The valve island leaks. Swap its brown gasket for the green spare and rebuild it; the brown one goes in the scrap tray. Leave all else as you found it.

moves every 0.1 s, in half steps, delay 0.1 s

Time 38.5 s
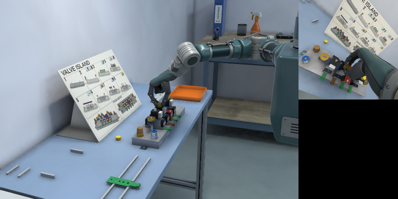C521 R509614543500600500406500534011t515533624i524558625m506560624r490540562l479540555e610564566

R500476498t502523491i498487495m500489495r500500497l500500498
R501480498t502524490m500488495l500500498
Rt501520493i498489496m500490496r500501497l500500498
Rl500501498
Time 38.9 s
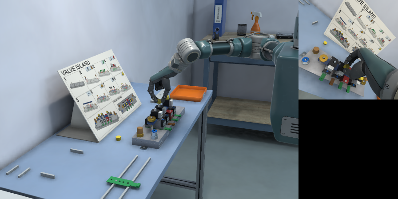C521 R509610543500600500406500534010t515534623i525557624m506561625r491540558l479540553e610563566

Ri497491497m500488495
Ri498492497r499501499
hold
hold
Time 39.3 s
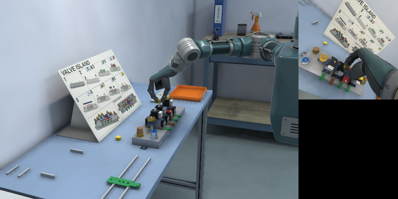C521 R509611543500600500406500534009t514534624i523555624m507561625r490541557l479541551e610563566

R501496496t502518493i499494498m499489495r500501499l500501500
R497490497t502515495i499496498m499491496
R476476496t502512496i499497499r500502499
R451468496t501511497
